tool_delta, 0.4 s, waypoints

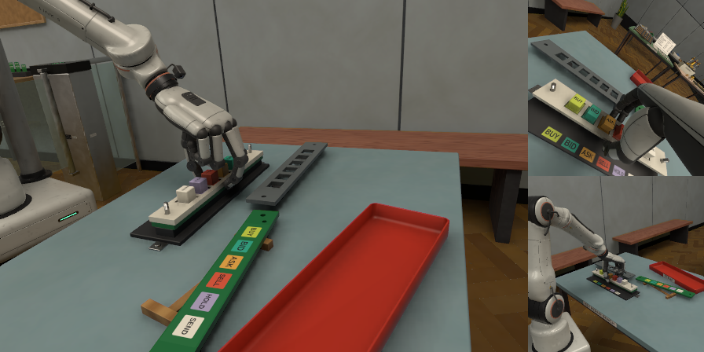R -125 285 734, 0 100 0, 91 0 -40, 53, tips 21 26 177, 34 100 178, 9 101 178, -14 57 94, -30 56 84. Base. Camera 1182, -3 37 93, 100 9 0

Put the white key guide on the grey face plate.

R500500499500500500483t501514498i499495499m500496498r500500494l501501494 B500500500
